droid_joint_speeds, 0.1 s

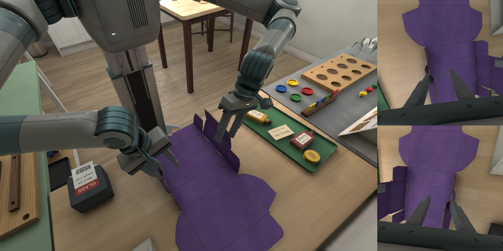R joints 73 39 -86 104 -96 71 -117, 586 -121 155, 0 30 -96, 0 -96 -30, 55. L joints 72 38 -84 103 -98 73 -117, 587 111 155, 0 -29 -96, 0 -96 29, 56. Torso joints 816. Base. Camera 877 -192 674, -58 32 -75, 53 85 -5

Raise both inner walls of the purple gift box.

[0.10, 0.33, 0.01, 0.16, 0.09, 0.17, -0.17, 0.57, 0.10, 0.35, 0.01, 0.19, 0.07, 0.16, -0.07, 0.57, 0.000, 0.000, 0.000, 0.00]
